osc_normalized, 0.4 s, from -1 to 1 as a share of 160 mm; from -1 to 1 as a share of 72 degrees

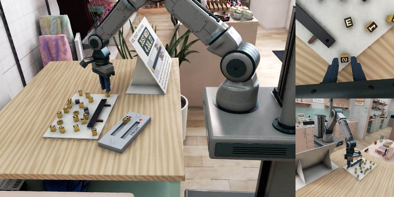R 608 -181 55, 0 1 -100, 76 -65 0, 26. Base. Camera 253 916 629, 13 -86 -49, -99 -11 -6

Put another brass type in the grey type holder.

[-0.002, 0.002, -0.011, 0.000, 0.000, 0.000, 0.53, 0.000, 0.000, 0.000]
